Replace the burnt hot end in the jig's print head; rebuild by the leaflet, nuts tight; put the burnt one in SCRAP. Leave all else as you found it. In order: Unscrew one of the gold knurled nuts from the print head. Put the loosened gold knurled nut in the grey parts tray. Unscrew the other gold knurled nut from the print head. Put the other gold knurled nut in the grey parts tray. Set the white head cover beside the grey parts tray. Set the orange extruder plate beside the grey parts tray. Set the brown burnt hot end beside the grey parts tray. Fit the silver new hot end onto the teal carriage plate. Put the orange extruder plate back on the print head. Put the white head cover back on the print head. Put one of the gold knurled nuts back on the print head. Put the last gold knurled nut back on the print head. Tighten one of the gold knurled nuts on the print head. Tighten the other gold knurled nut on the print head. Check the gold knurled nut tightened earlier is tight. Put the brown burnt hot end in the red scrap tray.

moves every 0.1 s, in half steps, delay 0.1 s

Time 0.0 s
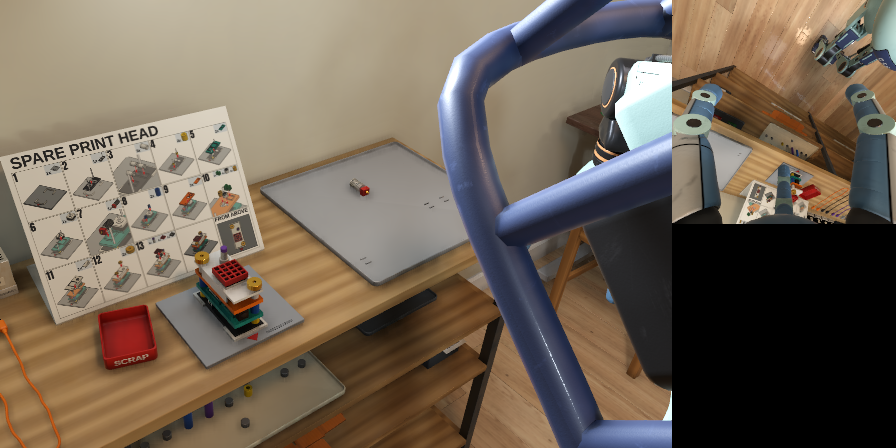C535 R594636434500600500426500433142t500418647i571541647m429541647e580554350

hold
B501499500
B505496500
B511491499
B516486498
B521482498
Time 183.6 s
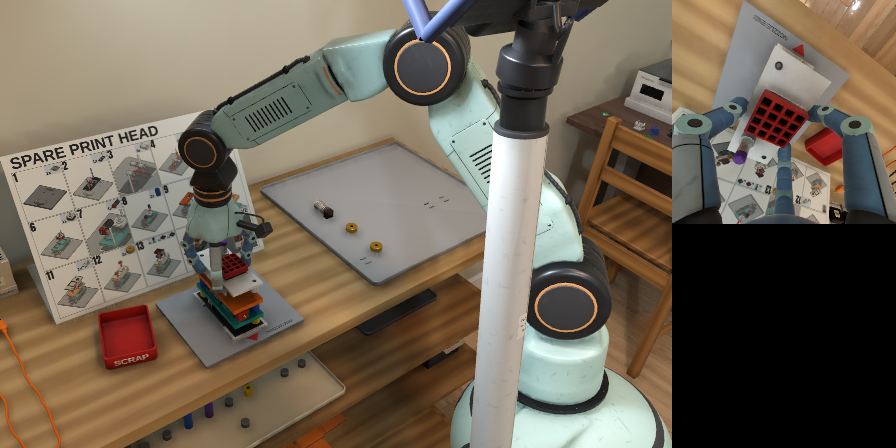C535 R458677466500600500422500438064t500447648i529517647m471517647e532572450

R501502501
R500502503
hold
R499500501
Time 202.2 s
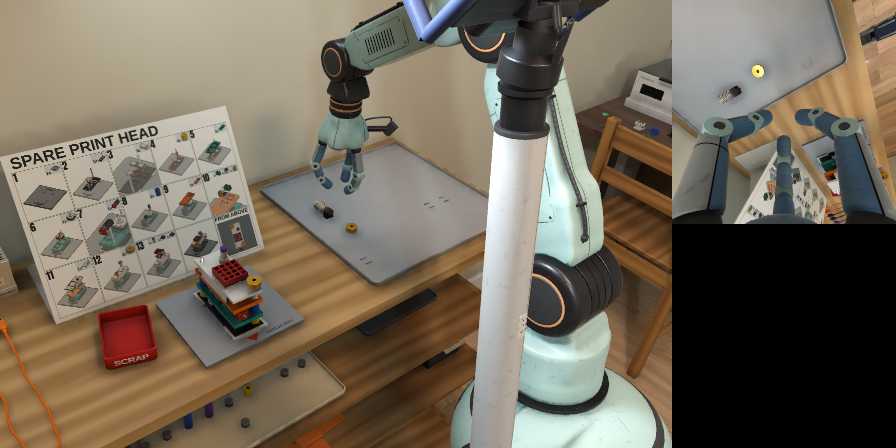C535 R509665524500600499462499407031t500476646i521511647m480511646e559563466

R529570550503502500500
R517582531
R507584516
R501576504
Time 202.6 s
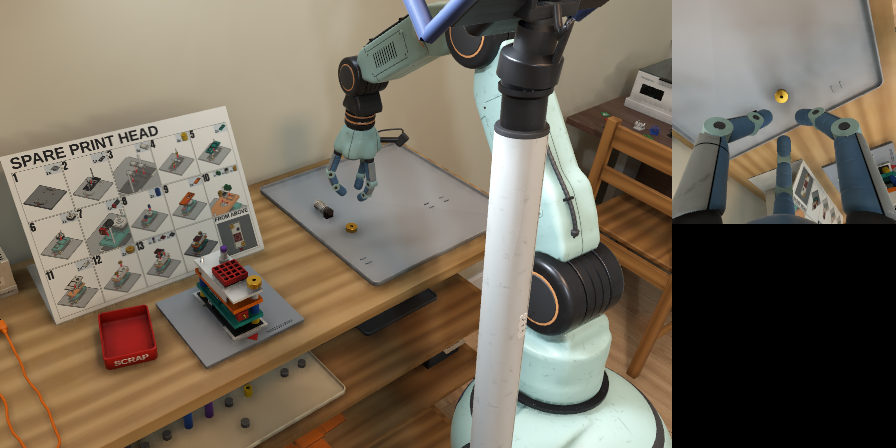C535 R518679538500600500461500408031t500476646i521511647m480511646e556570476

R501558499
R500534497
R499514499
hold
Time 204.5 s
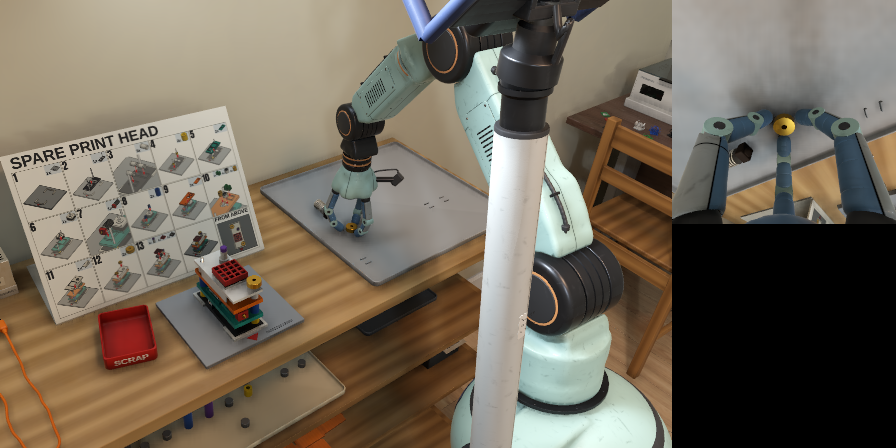C535 R518701539500600500460500408031t500476646i521511647m480511646e551578485

Rt500505500i495497500m504498500
Rt500506500i495497500m505497500
Rt500501500i499499500m505497500
R500498500t500503498i496497497m504498498
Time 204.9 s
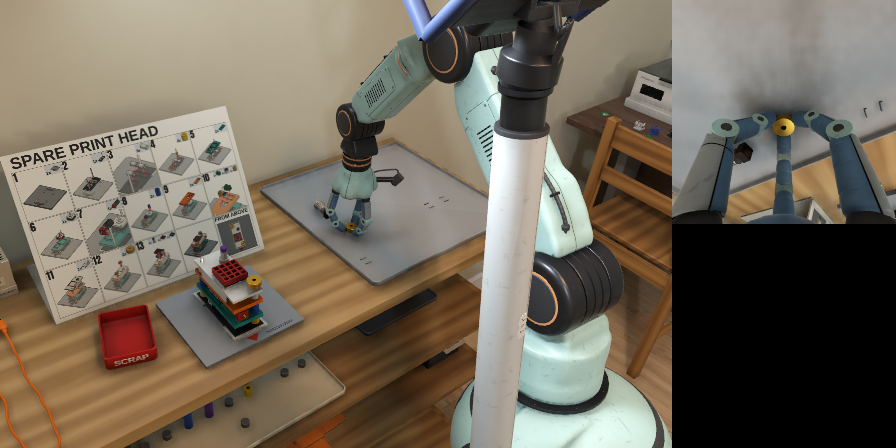C535 R518700539500600500460500408022t500481648i516510648m483510647e551578485

R500496500t500508496i489494494m510494494
R500490500t500511495i486493493m512493493
R500486500i488493494m511494494
R500490500
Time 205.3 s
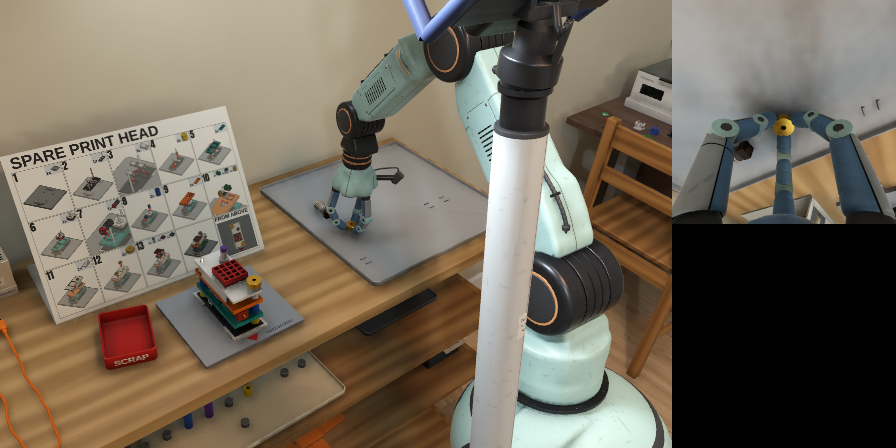C535 R518699538500600500460500408020t500481647i515509646m485509646e552578484

hold
hold
R500488500
R500474500
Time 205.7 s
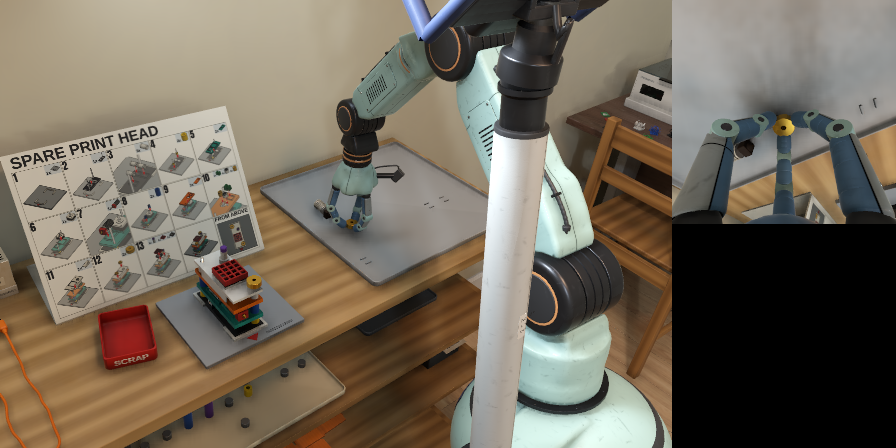C535 R518698538500600500460500408020t500481647i516509646m485509646e552577484

R500452500
R500432500
R497412497
R492402491
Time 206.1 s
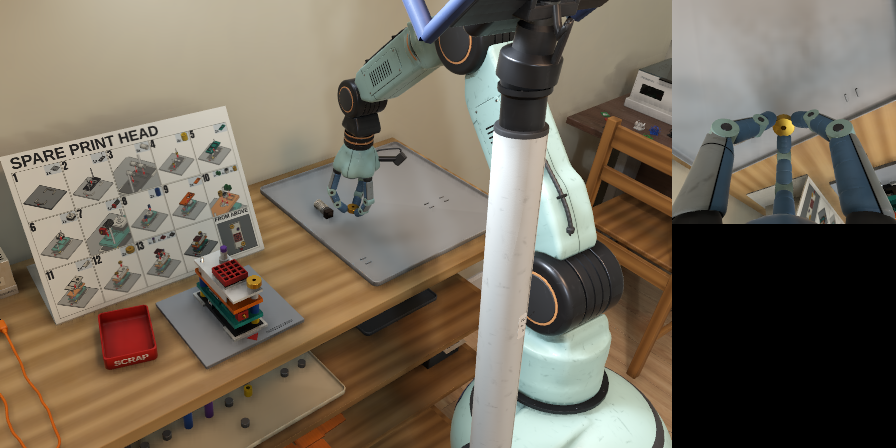C535 R518688539500600500460500408020t500481647i516509646m485509646e554573480

R475408477499498499500t500511495i486493493m512492493
R456418464499496499500t500512494i485492492m513491492
R441444449500494500500t500513494i483491491m515490491
R428468439500494500500m515491491
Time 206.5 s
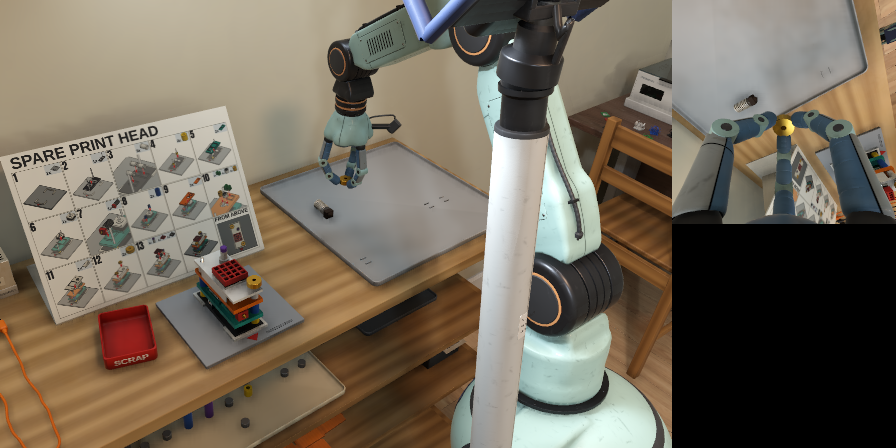C535 R511666532500600500462500408020t500482646i515509646m485509646e557566471

R422486433500494500500t500511495i486492492m513492493
R420496433499492501500t500510496i488493494m511493494
R421500432499492501500t500511495i486492493m513492493
R421500432499494501500t500510496i488493494m511493494
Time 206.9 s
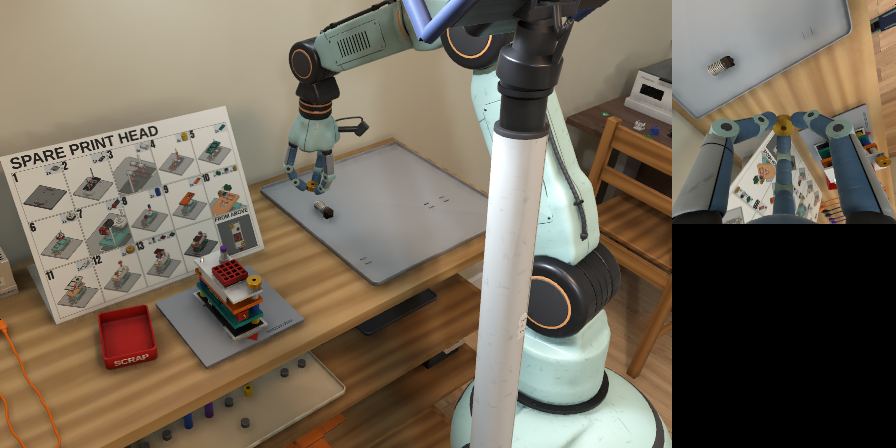C535 R494664517500600500467500406020t500482646i515509646m484509646e553565465

R421500432499494501500t500509496i489493494m511494494
R420500430499492501500
R421502432500492500500t500511495i487492493m512493493
R421500432500494500500t500510496i488493494m511493494
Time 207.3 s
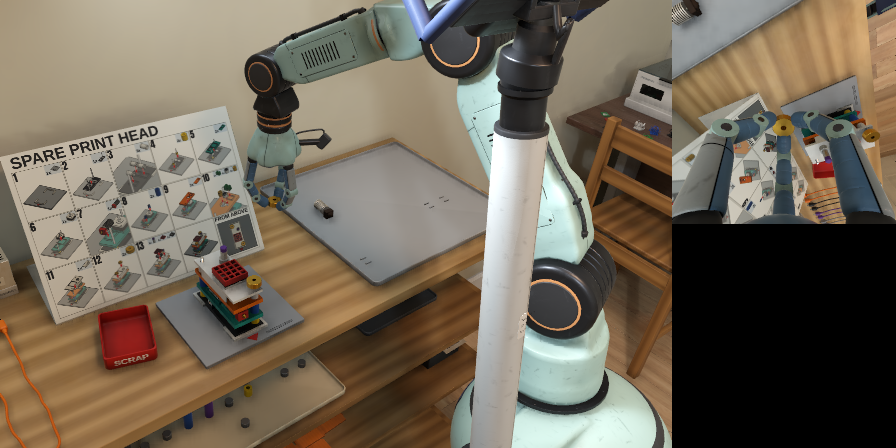C535 R479664504500600500471500404020t500481647i515509646m484509646e546566461

R421500432499494501500m510494495
R420500430499492501500
R421502432499492501500m511493494
R425508436499494501500
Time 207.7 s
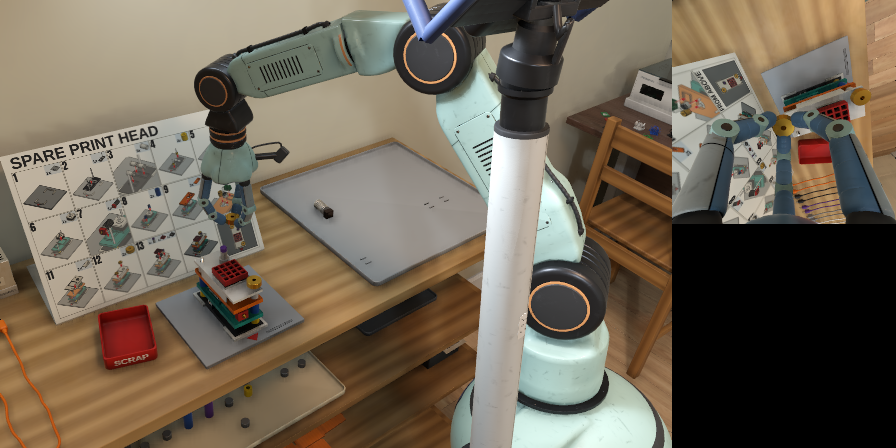C535 R459664486500600500477500403020t500481647i515509646m484509646e537571457

R448530456499496501500t500510495
R470550476t500510496i489493494m511494495
R489546491t500511495i487492493m512493494
R499532496t500510495
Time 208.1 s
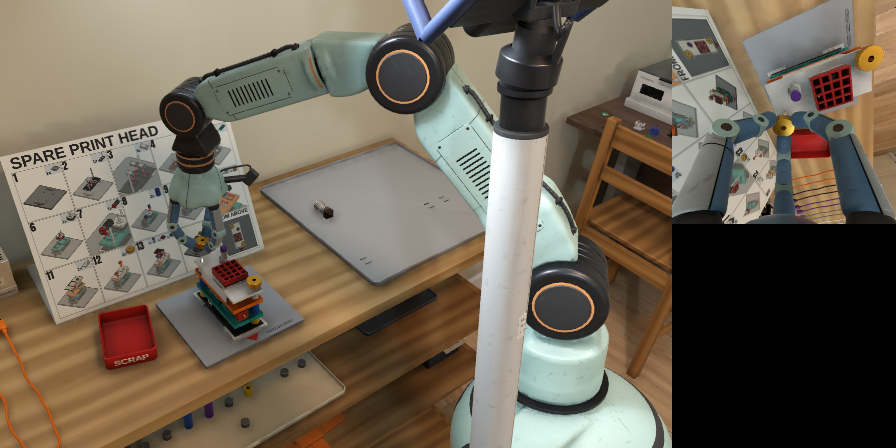C535 R449671478500600500480500402020t500482647i515509646m484509646e528577455

R501516499t500509496i489493495m511494495
Ri489493494
hold
hold
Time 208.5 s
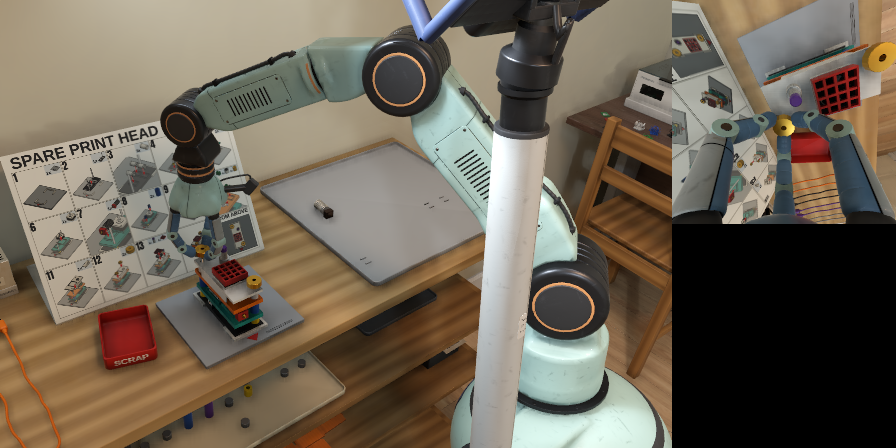C535 R449674477500600500480500402020t500482646i515509647m484509646e527578455

hold
R500506500
R500510500
R500512500
R501512501
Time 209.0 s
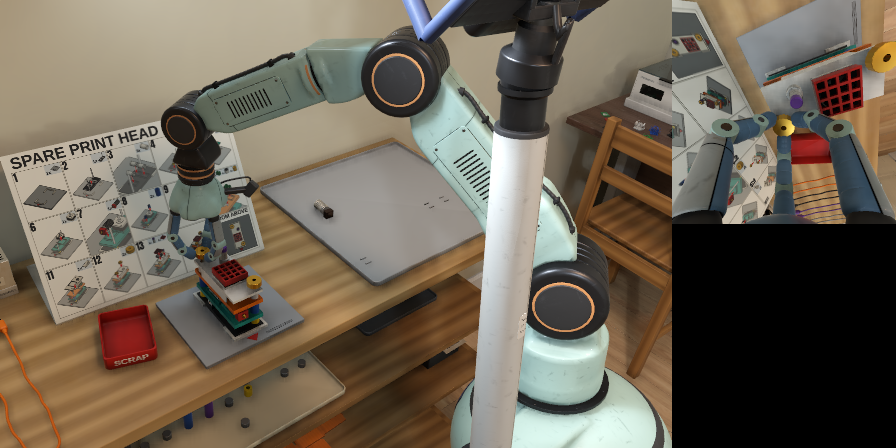C535 R449675477500600500480500402020t500482646i515509646m484509646e526578455

hold
hold
R501500499t500510495i487492493m512492493
Rt500512495i485491492m514491492
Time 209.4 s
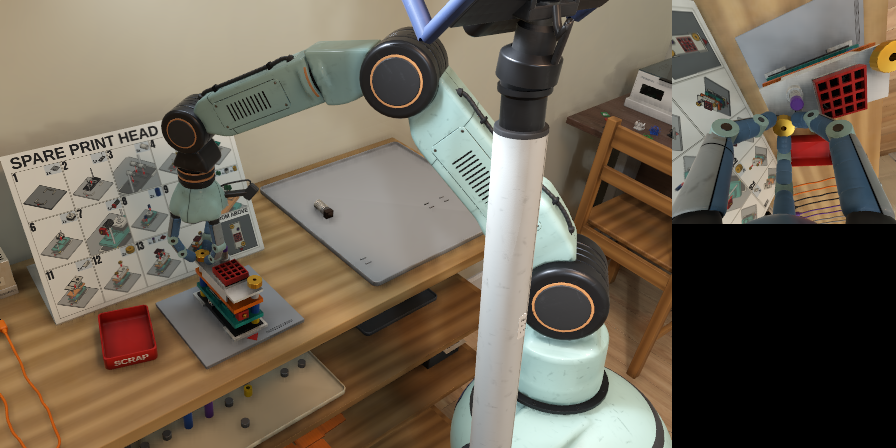C535 R449677477500600500480499402020t500482646i515509646m484509646e526579455

Rt500513494i484490491m516490491
hold
R501500501500502500500
R501500501500522500500
R500500500500544500500
R500500500501554499500
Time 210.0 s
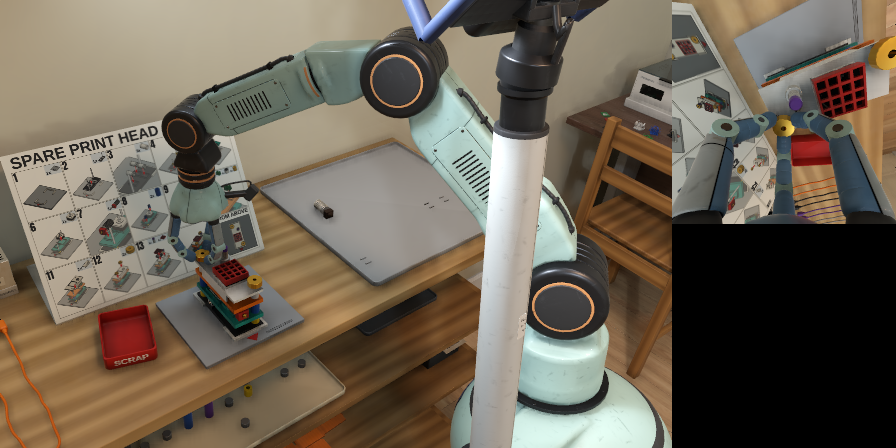C535 R449677477500600500473499404020t500482646i515509646m484509646e526579455

R501500501501554499500
R501500501500556500500t500509496i489494494m511493494
R501500501500552500500i488493494m512492494
R500500500500530500500t500511495i486492493m513491493
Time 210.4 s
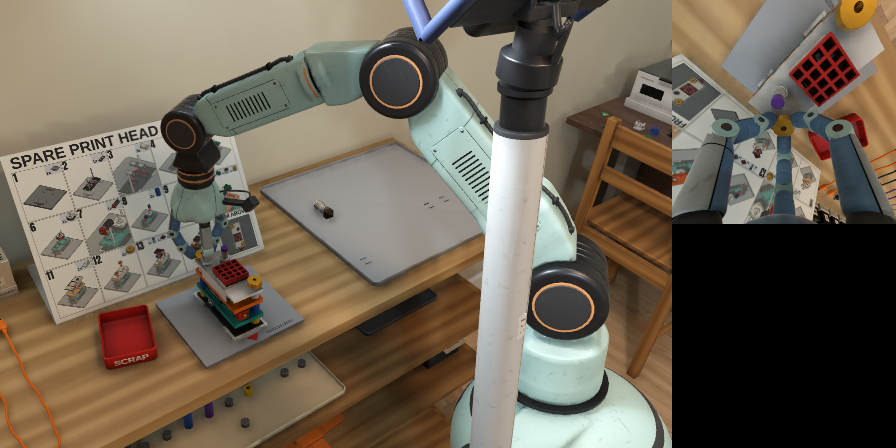C535 R449677477500600500436500423020t500482646i515509646m484509646e526579455

R501500499500510500500t500512495i484491492m515490492
Rt500513494i484490491m515490491
Rm516490491
Rt500509496i488493494m512492494
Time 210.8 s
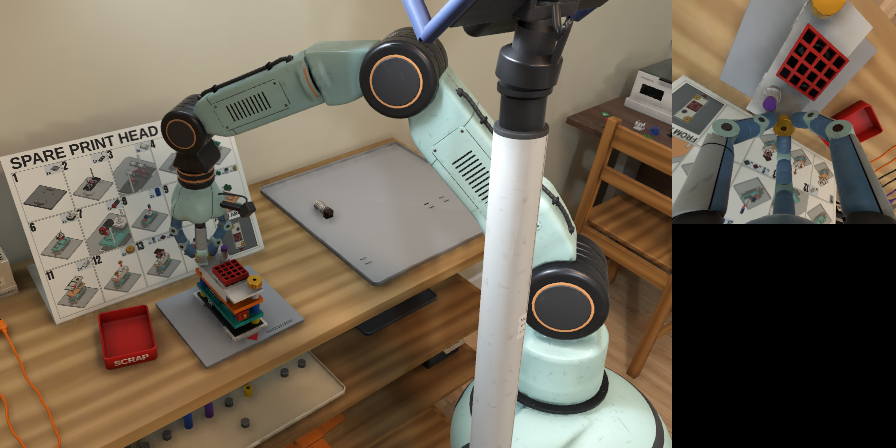C535 R449677477500600500426500432020t500482646i515509646m484509646e526579455

Rt500503499i496497498m504497498
R501498501t500499500i501501500m499500500
R501496501t500497500i503502500m497501500
R500494500t500495500i504502500m496502500
R500492500t500496500
R500490500
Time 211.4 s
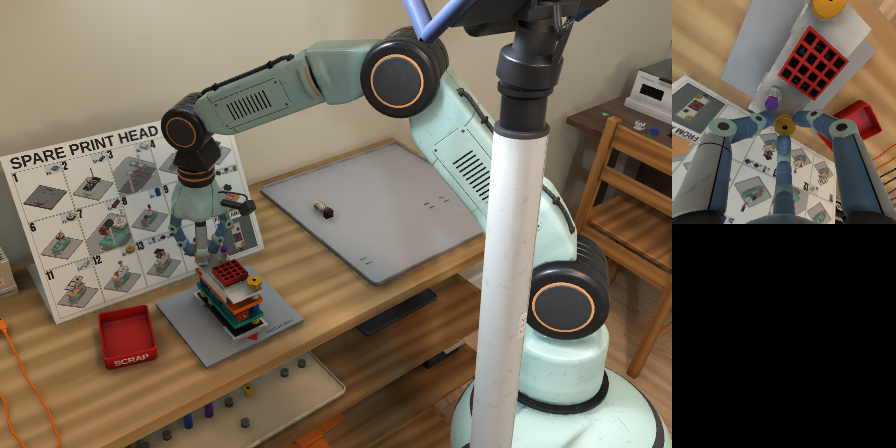C535 R449676477500600500426500432028t500478646i518511647m481511647e526579455

R500484500
R500480500t500499500i501500500
R500486500
hold
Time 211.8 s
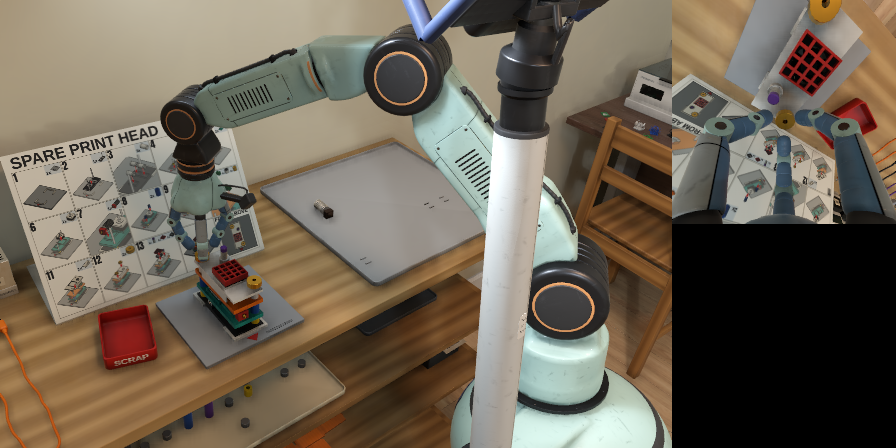C535 R449672477500600500427500432031t500477646i520512647m479512647e527578455

hold
hold
R500500500500466500500t500505500i495497500m505497500
R500500500500430500500
R497500500500418500500t500505500m505497500
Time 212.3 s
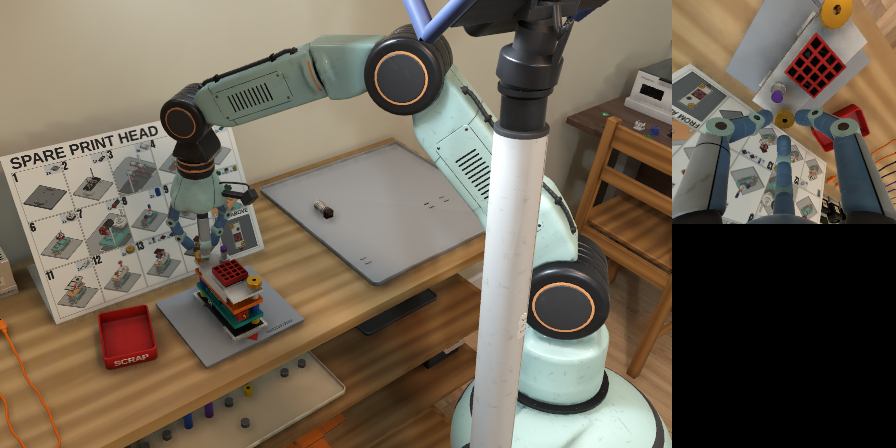C535 R449672477500600500440500420027t500478647i519511647m481511647e527577455

R497500500500418500500t500505500i495497500m505497500
R500500500500418500500t500505500i495497500m505497500
R503500500500424500500t500505500i495497500m505497500
R500500500500454500500t500505500i495497500m505497500
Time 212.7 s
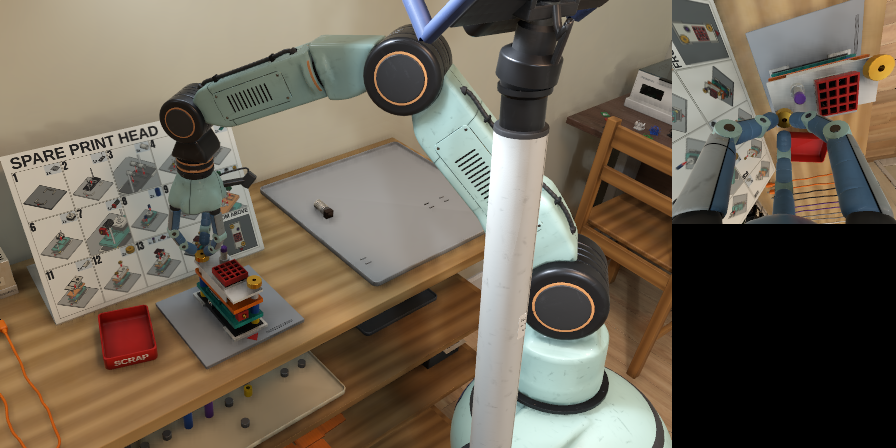C535 R449672477500600500497500400014t500485647i513507647m487507647e527578455

R500500500500484500500t500505500
Rt500510495i486492492m514492492
R500500500500500500500t500501500i497498499m503498499
Rt500499501i501501501m499501501
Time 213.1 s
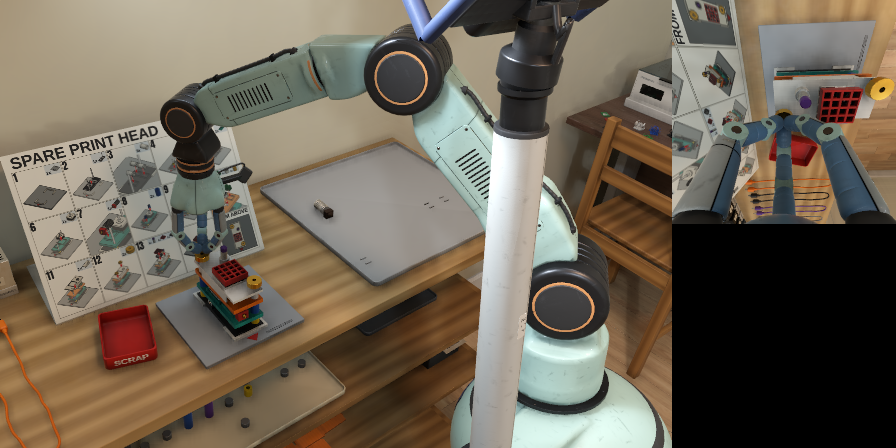C535 R449672477500600500511500401000t500492645i506503645m494503645e527577455

Rm498502501
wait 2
R500512500
R500522500500508500500
R500518500500546500500
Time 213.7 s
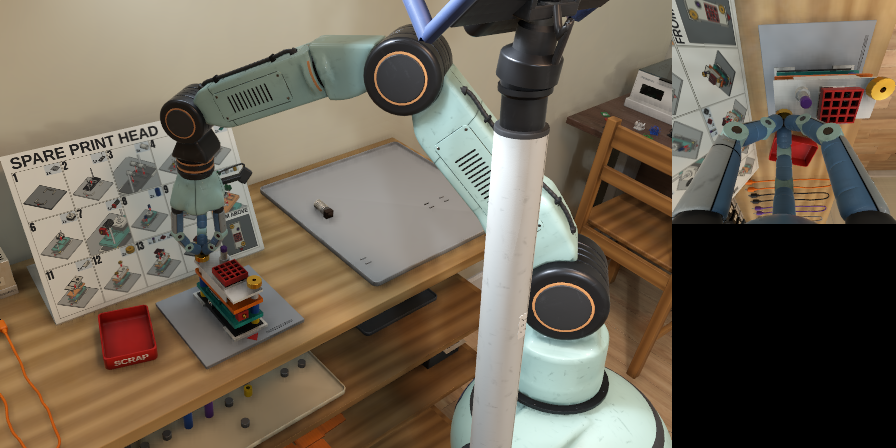C535 R449673477500600500512500401004t500490647i508505647m492505646e527578455

R500514500500588500500i501500500
R500514500500608500500
R500514500500612500500
R500512500499610499500m499499501
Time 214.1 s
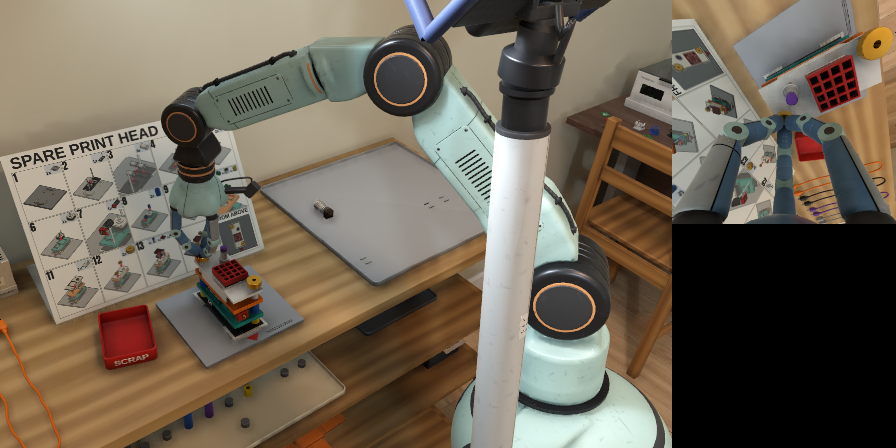C535 R449674477499600500458500409003t500491646i508505646m492506646e527578455

R499512501499610499500
R499512501500612500500i501500501
R500512500500610500500t500499501
R499512501500612500500m497499501
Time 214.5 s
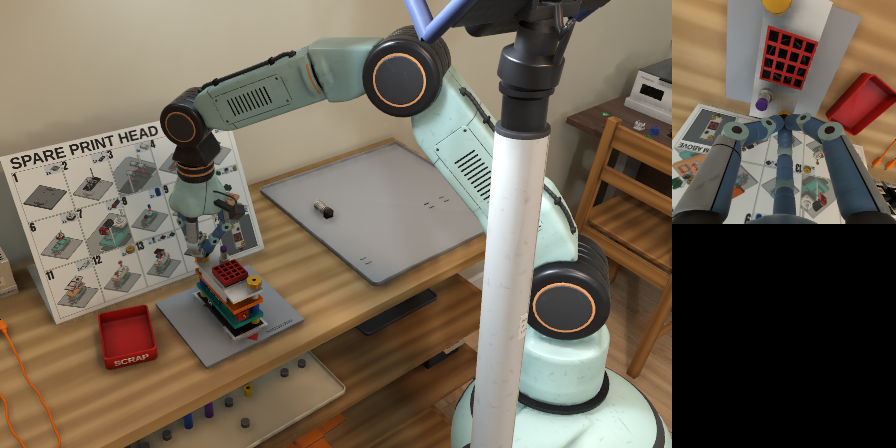C535 R449674477500600500405500470003t500491646i509504646m493505646e527578455

R499512501500614500500
R499512501500610500500i500501501m497499501
R500512503500612500500
R500512503500610500500m497499501
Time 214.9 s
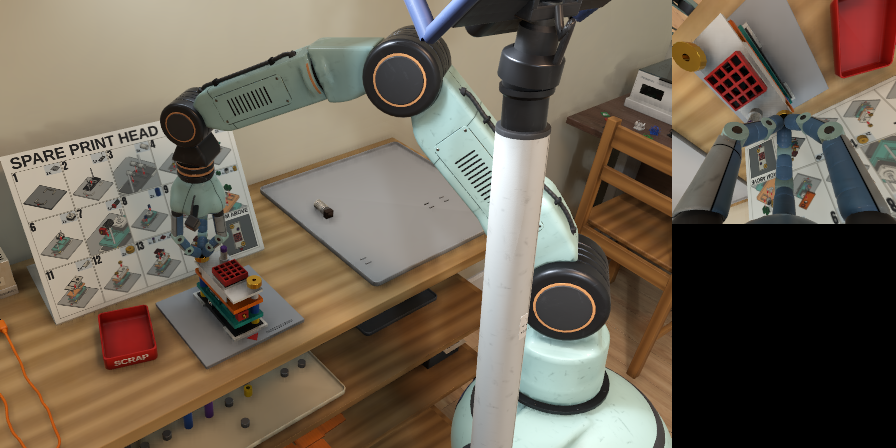C535 R449674477500600500414500551003t500491646i509504646m492505646e526578455

R500512503500612500500
R500512503500610500500t500499501i499502501
R500512503501604499500m497501501
R501504501501566499500t500499501i499503501
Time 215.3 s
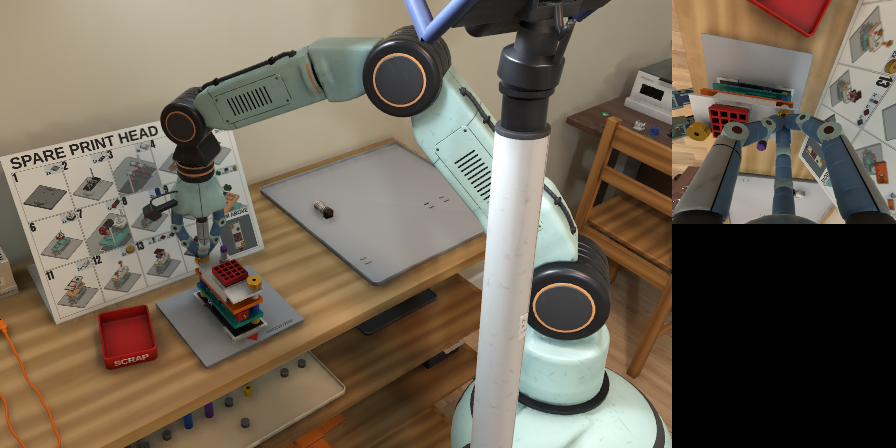C535 R449674477499600499479501598003t500490646i509504646m492504646e527578455

R501496501501516499500m498501501
R500494503500458500500t500499501i499503501m499501501
R500496500500412500500i500501500m501501500
R500498500500396500500t500501499i500499499m502500499
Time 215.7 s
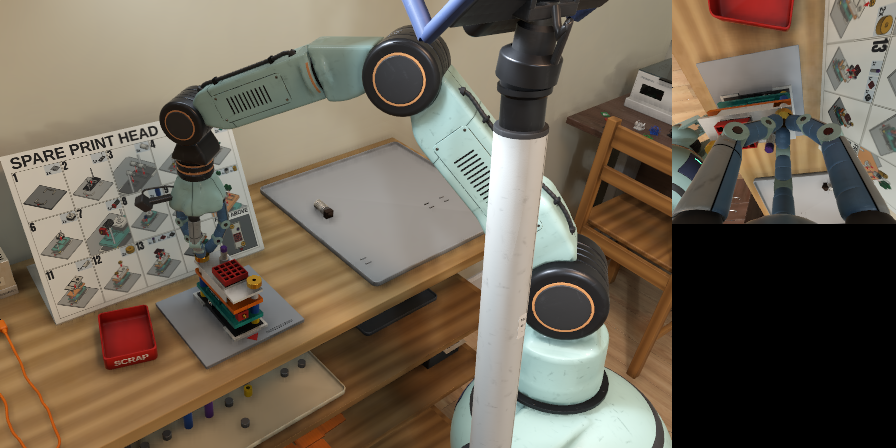C535 R449673478500600500493500600006t500489647i508506647m489505647e527578455

R500500500500390500500
R500500500500388500500
R500500500500390500500
R500500500500390500500
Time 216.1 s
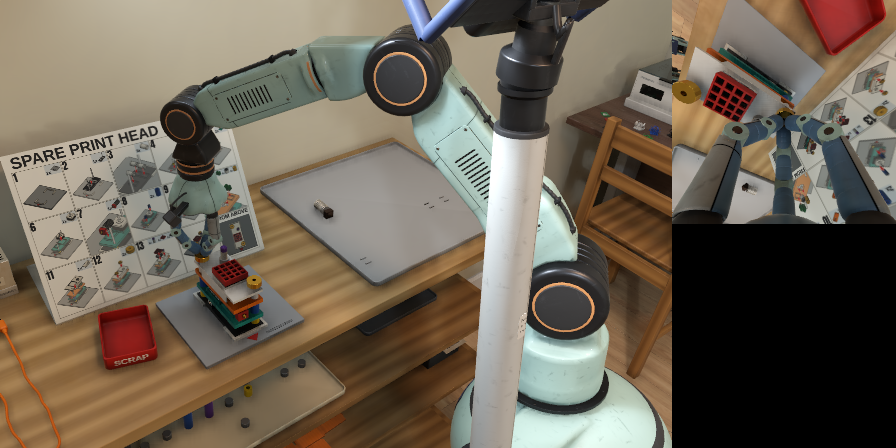C535 R449673477500600500423500564004t500490647i508505646m491505647e527578455

R500500500499390499500
R500500500499388499500
R500500500500392500500
R500500500500390500500
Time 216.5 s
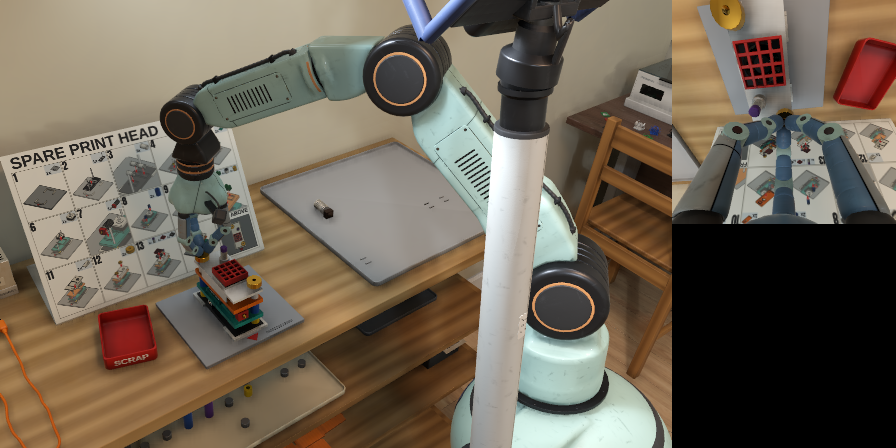C535 R449673477500600500401500485003t500490647i508505646m491505647e527578455

R500500500500390500500
R500500500500388500500
R500500500500390500500
R500500500500390500500
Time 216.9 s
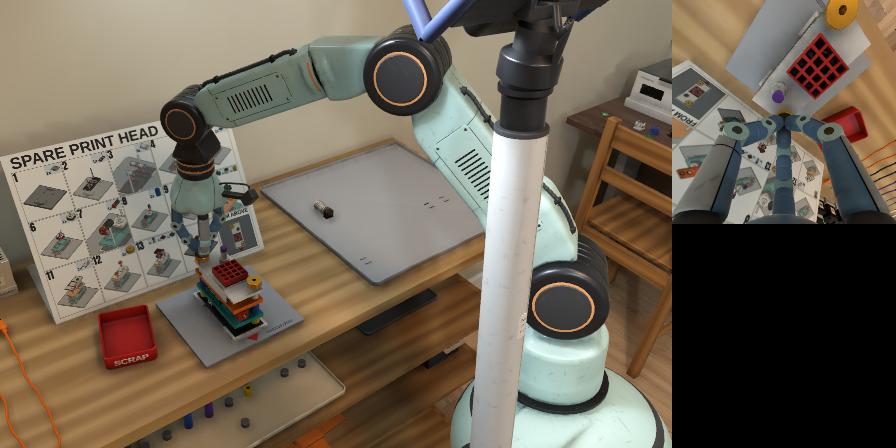C535 R449673477500600500444500417003t500490647i508505646m491505647e527578455

R500502500500398500500
R500510500500436500500
R500518500500486500500
R500514500500542500500
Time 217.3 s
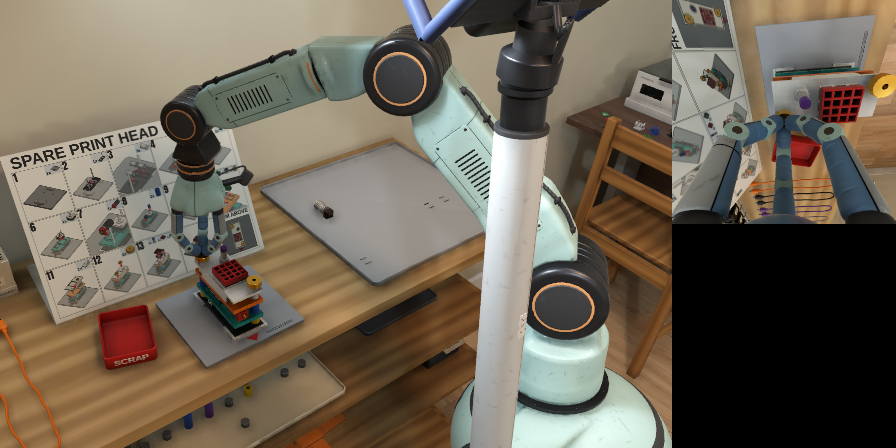C535 R449674477500600500510500400003t500490647i508505646m491505647e527578455

R500514500500588500500
R500514500500608500500i501499501
R500512500499612499500t500499501m500500501
R500512500499612499500
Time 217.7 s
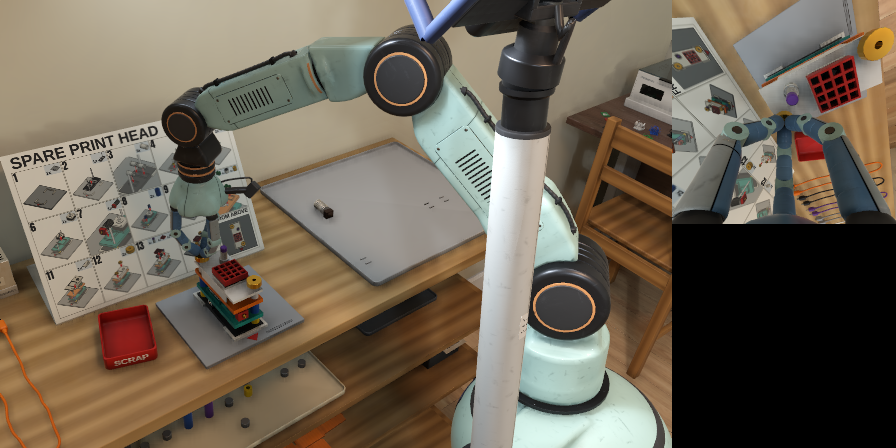C535 R449674477499600500459500409003t500491646i508505646m492505646e527578455

R500514500500612500500
R500514500500614500500
R499514501499612499500
R499514501499612499500t500498501m498499501
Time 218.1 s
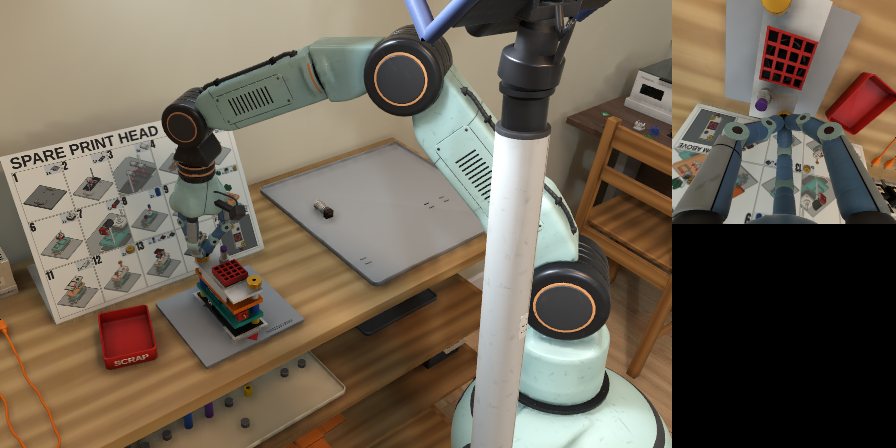C535 R449674477499600500405499470003t500491646i509504646m493505646e527578455

R500514500501612499500i500501501
R501514501501614499500
R501514501500612500500
R501514501500610500500i499502501m497499501
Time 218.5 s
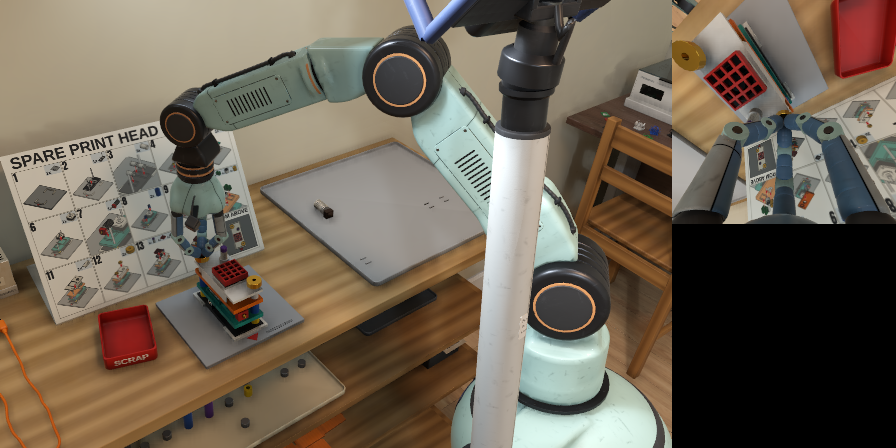C535 R449674477500600500409500541003t500491646i509504646m493505646e526578455

R501514501500612500500
R501514501500614500500
R501514501499606499500m497500501
R501514501500564497500i499503501m496500501
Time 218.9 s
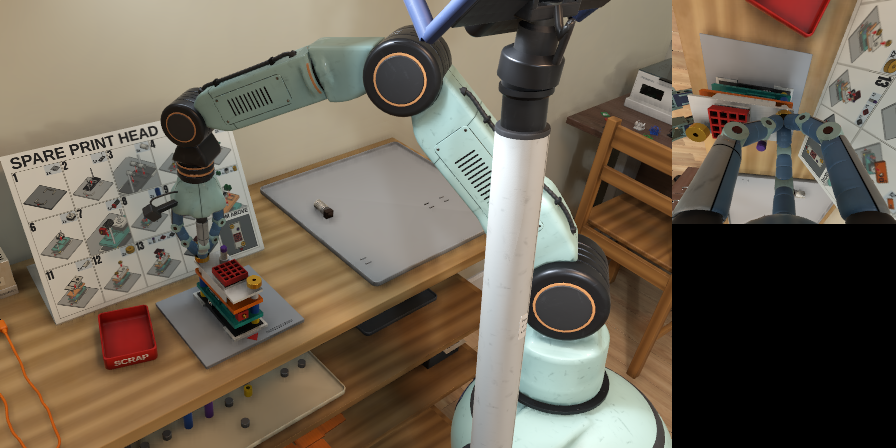C535 R449674477499600500470500595002t500490647i509504647m493504646e527578455

R501514501501526499500
Rm497501501
Ri500504501m497501501
R501512501
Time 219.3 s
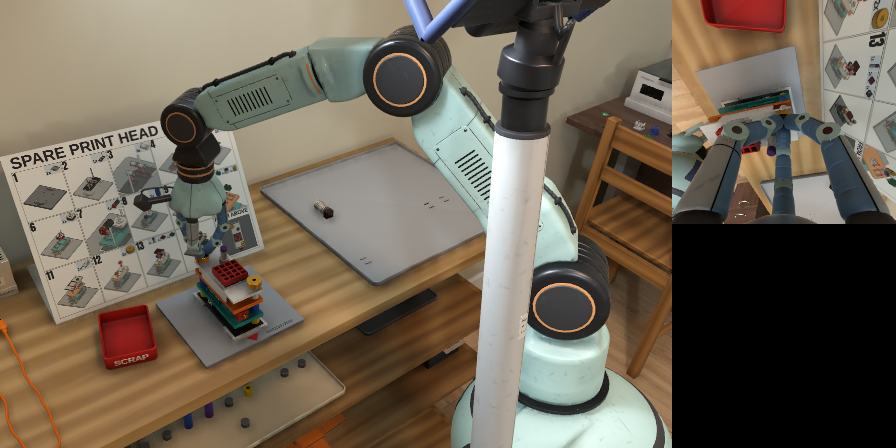C535 R449674477499600500508500600003t500490647i508504647m491504646e527578455

R501504501
R503496503499494499500m498501501
R501494501499456499500i500504501
R500496500500414500500i500501500m501501500
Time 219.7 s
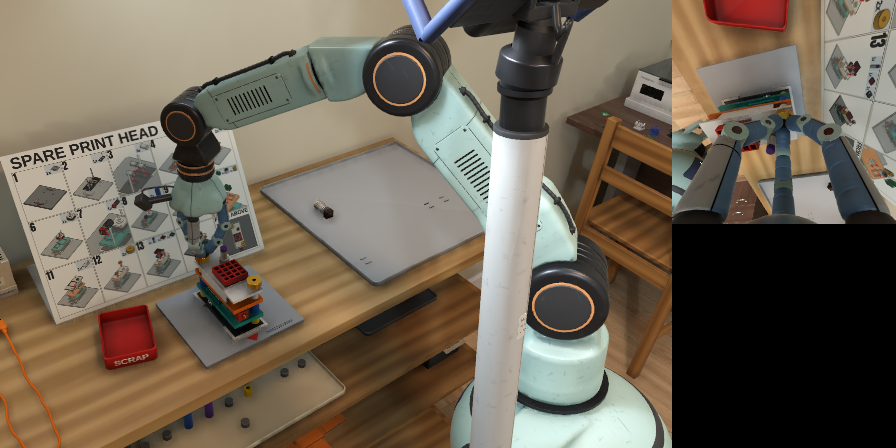C535 R449673478500600499501501600006t500489647i508507647m489505647e527578455

R500500500500394500500t500501499i500498499m502500499
R500500500500390500500
R500500500500392500500
R500500500500390500500
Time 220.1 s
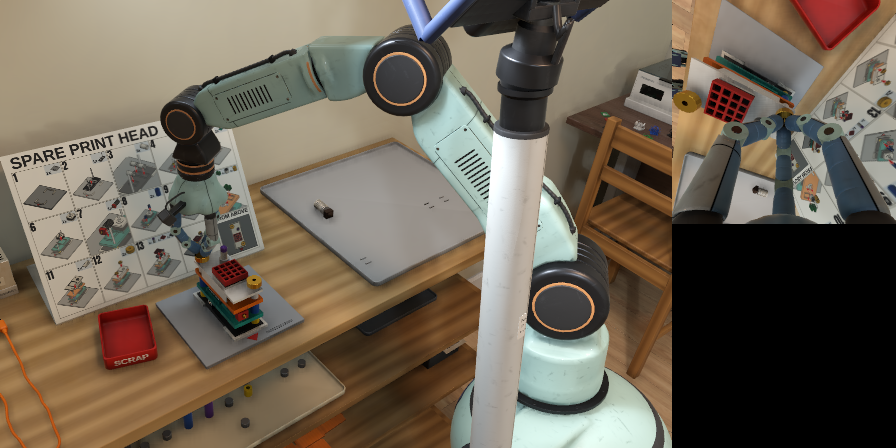C535 R449673477500600500430500571004t500490646i508506647m491505647e527578455

R500500500500390500500
R500500500500390500500
R500500500500392500500
R500500500500388500500
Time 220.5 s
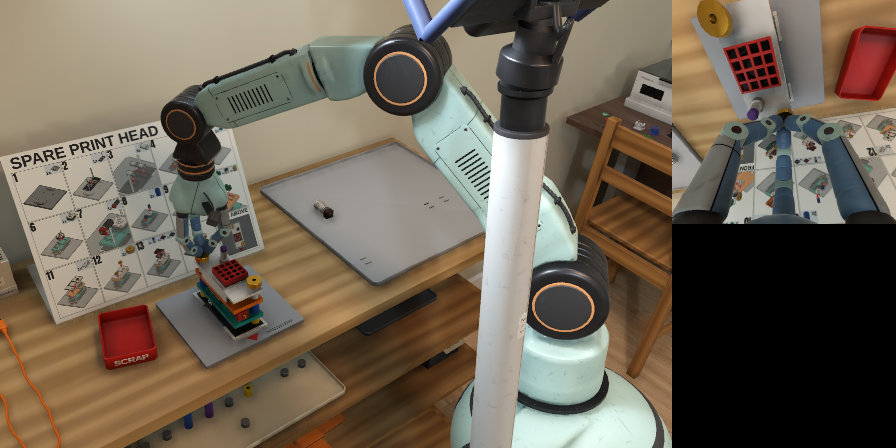C535 R449673477500600500400500507004t500490646i508505646m491505646e527578455

R500500500501390499500
R500500500501390499500
R499500499500390500500
R500500500500390500500
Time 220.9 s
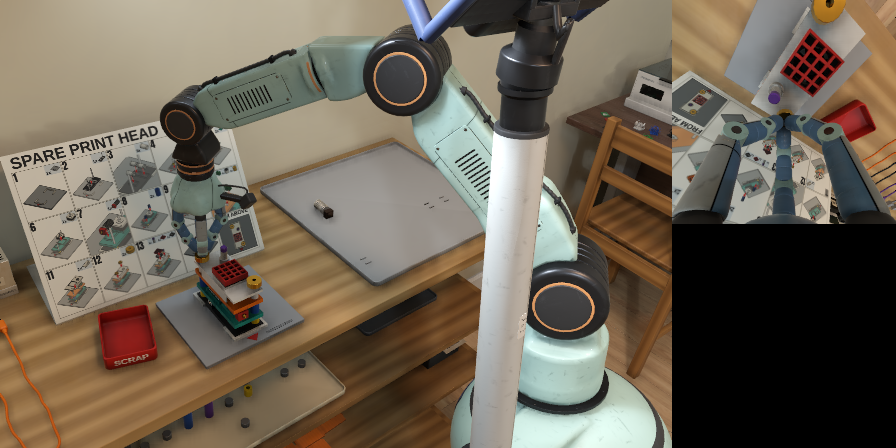C535 R449673477500600500436500423004t500490646i508505646m491505646e527578455

R500500500500390500500
R500502500499396499500
R500510500500438500500
R500518500500486500500
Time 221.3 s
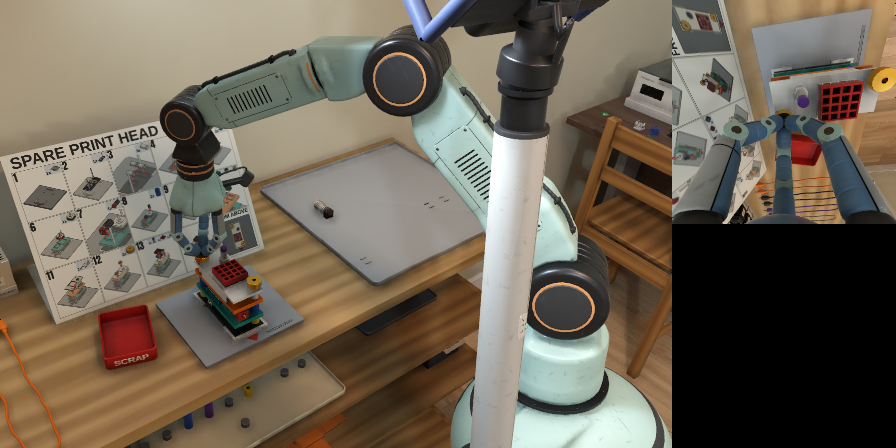C535 R449673477500600500507500400004t500490646i508505646m491505646e527578455

R500514500500542500500
R500514500500588500500i501500501
R500512500500608500500t500503499i495497498m505497498
R500512500499612499500t500509496i488493493m512493493
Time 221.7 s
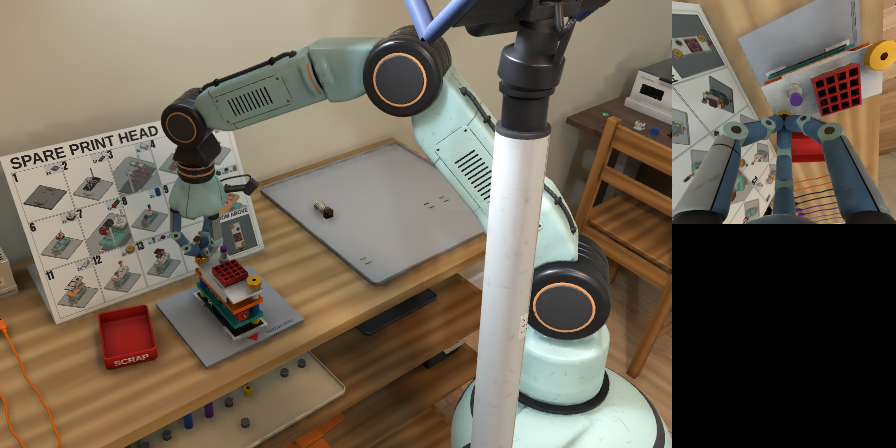C535 R449674477499600500468500405003t500490646i508505646m492505646e527578455

R500512500499612499500t500514492i481489487m518489487
R500512500500612500500i483491489m516491489
R499510499500612500500t500510495i486492491m513492491
R499510499500612500500t500509496i487493492m512493492
